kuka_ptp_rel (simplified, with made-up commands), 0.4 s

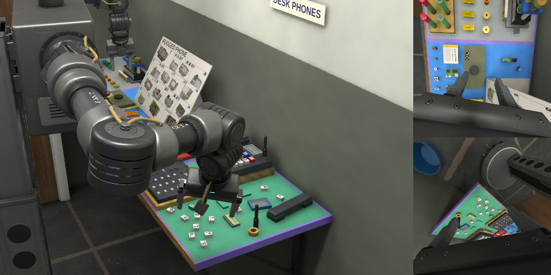R joints 50 87 -60 126 -66 13 61, 323 -402 187, 0 45 -89, -93 33 16, 110. L joints 106 94 -118 92 -76 -16 -3, 305 725 152, 1 25 -97, 100 -2 0, 58. Torso joints 811. Base. Camera 27 -1367 881, 26 85 -45, 95 -30 0

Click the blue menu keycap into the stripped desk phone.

R: PTP_REL {A1 21.83, A2 -13.56, A3 -26.37, A4 4.26, A5 2.06, A6 -8.10, A7 -18.96}
L: PTP_REL {A1 -0.06, A2 0.06, A3 -0.15, A4 0.10, A5 0.23, A6 -0.06, A7 0.04}
SET_torso({t1 1.4})
